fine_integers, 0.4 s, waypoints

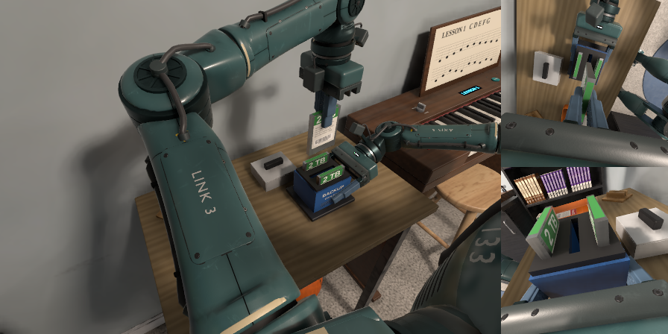R 474 -19 39, -17 92 -34, 98 18 0, 88. L 475 2 239, 0 0 -100, -98 -22 0, 9. Base. Camera 60 250 553, 72 -15 -68, -28 -96 -8
47405,-1929,3879,-13019,-15606,-9082,8793,47488,195,23891,24539,-19602,104,884,0,0,0

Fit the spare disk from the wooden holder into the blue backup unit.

47432,-1949,3911,-12933,-15712,-9078,7795,47170,-1052,21493,24193,-20027,103,26,-50,24,4
